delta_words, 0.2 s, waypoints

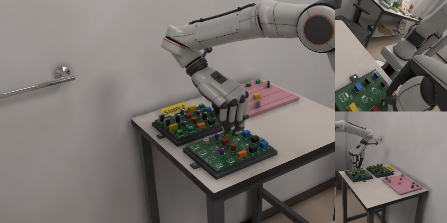R 137 569 1016, 6 100 -1, 78 -5 -63, 0, tips 22 54 177, 23 81 178, 9 64 89, -15 61 79, -31 60 72. Base. Camera 654, -4 44 90, 100 8 0

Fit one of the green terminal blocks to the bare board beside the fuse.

R left 8 down 1 near 43 tipnear 1 cw 16t503517495i502484494m500500500r500500500l501500500 B500500500
